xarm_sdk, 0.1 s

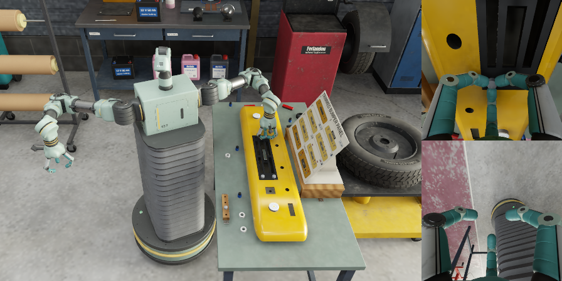R 59 -560 128, 0 0 -100, -61 79 0, 54, tips 0 -35 136, 30 17 136, -30 17 136. L 172 510 65, 0 0 -100, 15 -99 0, 12, tips 0 15 132, 12 -7 131, -12 -7 132. Base. Camera 1492 -407 1382, -70 31 -65, 39 92 2
right.set_servo_cartesian([59.4, -559.8, 128.0, -179.9, -0.2, -142.3])
right.set_gripper_position(323)
right.move_thumb(0.0, -35.3, 136.2)
right.move_index(30.4, 17.2, 135.8)
right.move_middle(-30.2, 17.3, 135.6)
left.set_servo_cartesian([172.5, 510.1, 65.5, 179.7, 0.0, 8.6])
left.set_gripper_position(73)
left.move_thumb(0.0, 14.5, 131.7)
left.move_index(12.1, -7.0, 131.3)
left.move_middle(-12.1, -6.9, 131.6)
base.move(0.0, 0.0, 0.0)

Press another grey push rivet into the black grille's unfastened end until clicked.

right.set_servo_cartesian([59.5, -559.7, 128.2, -179.9, -0.2, -142.3])
right.set_gripper_position(326)
right.move_thumb(0.0, -36.0, 136.2)
right.move_index(30.4, 16.7, 136.0)
right.move_middle(-30.6, 16.8, 135.7)
left.set_servo_cartesian([173.5, 510.4, 67.5, 179.9, -0.2, 8.6])
left.set_gripper_position(0)
left.move_thumb(0.0, -1.5, 120.0)
left.move_index(-8.0, 5.1, 113.7)
left.move_middle(8.9, 5.2, 113.0)
base.move(0.0, 0.1, 0.0)
